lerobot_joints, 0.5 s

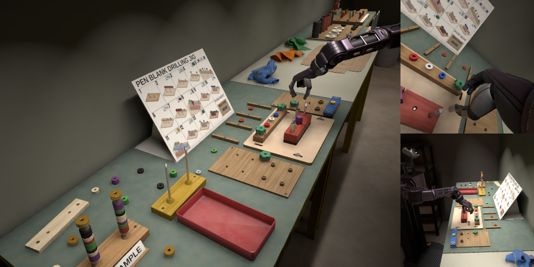R joints 103 41 -108 104 64 -59 65, 563 -109 102, 0 0 -100, 99 14 0, 31, tips 13 18 104, 20 61 106, 5 61 105, -8 34 53, -18 33 47. Torso joints 628. Base. Camera -35 866 588, 67 -54 -51, -65 -76 -5
{"j1.pos": 103.2, "j2.pos": 41.0, "j3.pos": -107.6, "j4.pos": 103.8, "j5.pos": 63.8, "j6.pos": -59.3, "j7.pos": 64.9, "grip.pos": 38, "thumb_x.pos": 12.6, "thumb_y.pos": 17.8, "thumb_z.pos": 104.3, "index_x.pos": 19.8, "index_y.pos": 61.2, "index_z.pos": 105.6, "middle_x.pos": 5.4, "middle_y.pos": 60.9, "middle_z.pos": 105.1, "ring_x.pos": -8.4, "ring_y.pos": 33.9, "ring_z.pos": 53.0, "little_x.pos": -18.4, "little_y.pos": 33.0, "little_z.pos": 46.9, "t1.pos": 628.3, "forward.pos": 0.0, "left.pos": 0.0, "turn_left.pos": 0.0}

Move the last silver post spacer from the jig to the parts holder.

{"j1.pos": 107.8, "j2.pos": 30.7, "j3.pos": -103.8, "j4.pos": 111.6, "j5.pos": 67.0, "j6.pos": -67.0, "j7.pos": 74.8, "grip.pos": 38, "thumb_x.pos": 12.3, "thumb_y.pos": 17.3, "thumb_z.pos": 104.3, "index_x.pos": 19.9, "index_y.pos": 62.0, "index_z.pos": 105.7, "middle_x.pos": 5.5, "middle_y.pos": 60.7, "middle_z.pos": 105.0, "ring_x.pos": -8.3, "ring_y.pos": 34.3, "ring_z.pos": 54.5, "little_x.pos": -18.1, "little_y.pos": 33.9, "little_z.pos": 49.2, "t1.pos": 628.6, "forward.pos": -0.1, "left.pos": 0.1, "turn_left.pos": 0.0}
